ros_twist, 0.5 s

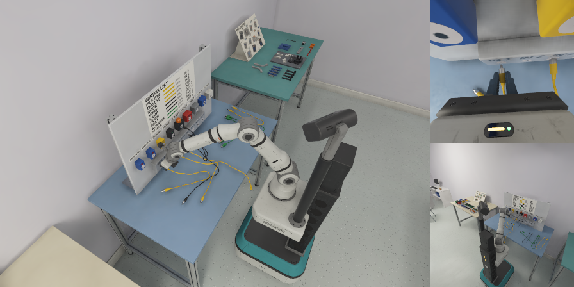R 681 278 95, 46 0 -89, 0 -100 0, 13. Base. Camera -20 948 1254, 34 -60 -72, -87 -49 0

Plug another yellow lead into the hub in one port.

twist: {linear: {x: 0.023, y: 0.001, z: 0.001}, angular: {x: 0.00, y: 0.00, z: 0.00}}
gripper: {position: 0.000}
cmd_vel: {linear: {x: 0.000, y: 0.000}, angular: {z: 0.000}}
